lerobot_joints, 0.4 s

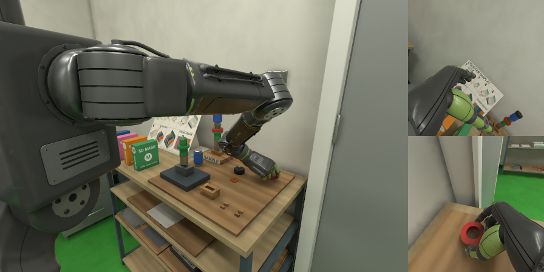R joints 86 37 -126 79 -132 81 6, 576 -400 840, 58 -21 -79, -34 -94 0, 31, tips 15 15 124, 15 78 125, 6 44 65, -10 41 58, -21 40 53. L joints 10 47 34 135 69 -71 86, 430 298 1219, 53 -81 -25, -84 -54 -3, 96, tips 15 12 123, 21 -106 124, 4 -106 125, -13 -107 122, -28 -104 102. Torso joints 443. Base. Camera -175 -440 1213, 88 38 -29, 39 -92 -1
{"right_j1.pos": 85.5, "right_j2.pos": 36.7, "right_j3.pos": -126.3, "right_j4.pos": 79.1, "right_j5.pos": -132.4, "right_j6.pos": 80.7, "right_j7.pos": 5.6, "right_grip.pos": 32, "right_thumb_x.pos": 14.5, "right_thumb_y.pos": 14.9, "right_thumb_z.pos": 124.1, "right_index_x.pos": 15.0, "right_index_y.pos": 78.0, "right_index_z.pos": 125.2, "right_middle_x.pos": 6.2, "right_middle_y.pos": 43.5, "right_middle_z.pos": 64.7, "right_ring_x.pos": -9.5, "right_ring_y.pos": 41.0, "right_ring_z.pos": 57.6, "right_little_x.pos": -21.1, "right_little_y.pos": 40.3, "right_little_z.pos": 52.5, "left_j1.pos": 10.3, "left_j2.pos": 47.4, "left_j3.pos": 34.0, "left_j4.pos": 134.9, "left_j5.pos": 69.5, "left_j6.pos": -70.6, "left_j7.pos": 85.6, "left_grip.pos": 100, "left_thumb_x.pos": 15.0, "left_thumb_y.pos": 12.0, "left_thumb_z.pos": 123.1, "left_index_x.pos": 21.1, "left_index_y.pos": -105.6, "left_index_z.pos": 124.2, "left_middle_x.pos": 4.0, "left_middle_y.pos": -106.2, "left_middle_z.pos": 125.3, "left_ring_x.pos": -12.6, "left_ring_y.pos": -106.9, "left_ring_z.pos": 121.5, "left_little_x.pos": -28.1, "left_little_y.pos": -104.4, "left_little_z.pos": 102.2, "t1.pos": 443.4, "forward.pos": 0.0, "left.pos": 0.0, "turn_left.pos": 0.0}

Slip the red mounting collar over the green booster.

{"right_j1.pos": 98.7, "right_j2.pos": 46.3, "right_j3.pos": -127.2, "right_j4.pos": 96.7, "right_j5.pos": -135.9, "right_j6.pos": 82.0, "right_j7.pos": -4.1, "right_grip.pos": 17, "right_thumb_x.pos": 16.0, "right_thumb_y.pos": 35.6, "right_thumb_z.pos": 120.3, "right_index_x.pos": 17.2, "right_index_y.pos": 56.9, "right_index_z.pos": 121.2, "right_middle_x.pos": 6.2, "right_middle_y.pos": 44.0, "right_middle_z.pos": 63.7, "right_ring_x.pos": -10.1, "right_ring_y.pos": 41.7, "right_ring_z.pos": 56.7, "right_little_x.pos": -21.1, "right_little_y.pos": 41.3, "right_little_z.pos": 51.3, "left_j1.pos": 10.0, "left_j2.pos": 47.1, "left_j3.pos": 34.1, "left_j4.pos": 135.0, "left_j5.pos": 69.4, "left_j6.pos": -70.5, "left_j7.pos": 85.4, "left_grip.pos": 100, "left_thumb_x.pos": 15.0, "left_thumb_y.pos": 11.9, "left_thumb_z.pos": 123.1, "left_index_x.pos": 21.1, "left_index_y.pos": -105.6, "left_index_z.pos": 124.2, "left_middle_x.pos": 4.0, "left_middle_y.pos": -106.2, "left_middle_z.pos": 125.3, "left_ring_x.pos": -12.6, "left_ring_y.pos": -106.9, "left_ring_z.pos": 121.5, "left_little_x.pos": -28.2, "left_little_y.pos": -104.4, "left_little_z.pos": 102.2, "t1.pos": 445.1, "forward.pos": 0.0, "left.pos": 0.0, "turn_left.pos": 0.0}
